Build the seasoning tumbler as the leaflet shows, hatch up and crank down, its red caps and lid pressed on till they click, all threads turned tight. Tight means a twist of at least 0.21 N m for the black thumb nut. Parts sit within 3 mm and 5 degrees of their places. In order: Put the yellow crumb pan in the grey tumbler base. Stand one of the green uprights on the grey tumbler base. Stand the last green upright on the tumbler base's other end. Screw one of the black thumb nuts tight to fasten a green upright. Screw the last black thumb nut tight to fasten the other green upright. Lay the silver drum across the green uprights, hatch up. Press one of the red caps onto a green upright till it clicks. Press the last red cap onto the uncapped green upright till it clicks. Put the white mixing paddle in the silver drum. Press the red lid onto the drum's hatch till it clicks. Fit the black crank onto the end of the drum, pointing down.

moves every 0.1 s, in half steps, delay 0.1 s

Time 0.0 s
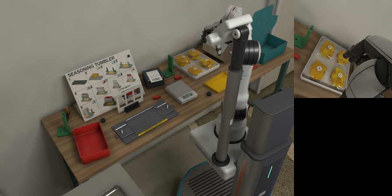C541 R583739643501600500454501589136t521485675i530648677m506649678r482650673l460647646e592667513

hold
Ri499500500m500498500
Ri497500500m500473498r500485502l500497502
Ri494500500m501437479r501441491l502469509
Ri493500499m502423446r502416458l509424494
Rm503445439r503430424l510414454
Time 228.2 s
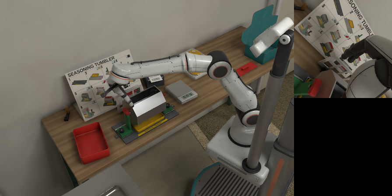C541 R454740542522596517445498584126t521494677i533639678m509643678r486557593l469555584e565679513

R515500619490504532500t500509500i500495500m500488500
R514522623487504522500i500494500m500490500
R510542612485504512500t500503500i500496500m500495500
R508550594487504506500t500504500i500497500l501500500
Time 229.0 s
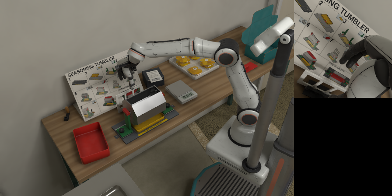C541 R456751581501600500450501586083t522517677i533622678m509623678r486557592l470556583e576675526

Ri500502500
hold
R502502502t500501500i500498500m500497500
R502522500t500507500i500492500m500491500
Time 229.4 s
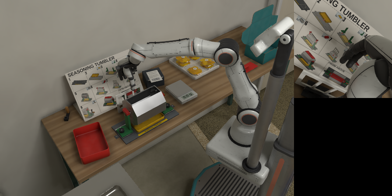C541 R456752582500600500450500587095t521508677i533625678m509625678r486557594l470556585e576675526

R504542498500500502500t500511500i500489500m500490500
R504548498i500496500m500495500
R504542498t500502500i500495500m500495500
R502532500t500502500i500495500m500495500
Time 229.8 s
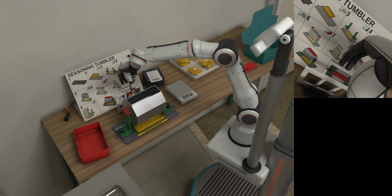C541 R456759582500600500450500587077t522517677i533616678m509615678r486557594l470556585e575675527

R502522500t500502500i500495500
R504508499t500504500i500495500m500495500
Rt500504500i500495500m500495500
Rt500504500i500495500m500495500
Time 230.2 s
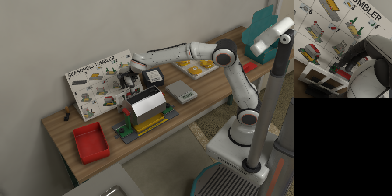C541 R456765582500600500450500587069t522520677i533611678m508610678r486557594l470556585e574675527

Rt500504500i500495500m500495500
Rt500505500i500494500m500495500
Rt500505500i500494500m501495500
Rt500505500i500494500m501495500
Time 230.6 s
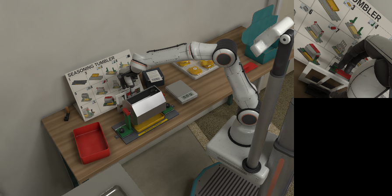C541 R456765582500600500450500586056t522526677i533603678m508603678r486557594l470556585e574675527

Rt500505500i500494500m500495500
Rt500506500i500494500m500495500
Rt500506500i500494500m500495500
Rt500506500i500494500m500495500
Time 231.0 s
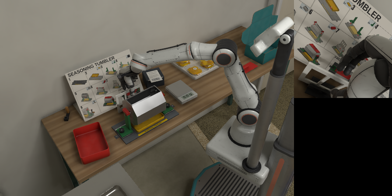C541 R456765582500600500450500587042t522532677i533595678m509596678r486557594l470556585e574675527

Rt500506500i500494500m500495500
Rt499506500i500494500m500495500
Rt499506500i500494500m500495500
Rt500506500i500494500m500495500
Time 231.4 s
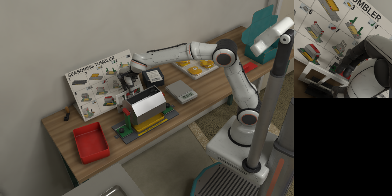C541 R456765582500600500450500587030t522538677i533589678m509591678r486557594l470556585e574675527

Rt500506500i500494500m500495500
Rt500506500i500494500m500495500
Rt500506500i500494500m500495500
Rt500507500i500494500m500495500
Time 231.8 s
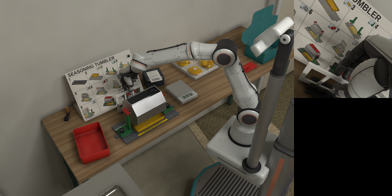C541 R456765582500600500450500587014t521547677i534580679m509584678r486557594l470556585e574675527

Rt500507500i500494500m500495500
Rt500507499m500494499
Rt500504499i500497499m500494500
Rt500506498i499495498m500498499
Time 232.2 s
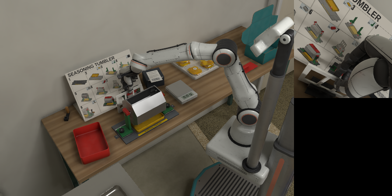C541 R456765582500600500450500587002t521553677i534575679m509578678r486557594l470556585e574675527

Rt501516495i498491497m499495497r500500497l501500497
Rt502525491i497488496m499492495r500500496
Rt503527490i497486495m499490495r500500496l501501496
Ri496486494m499489494r500500496l501501496
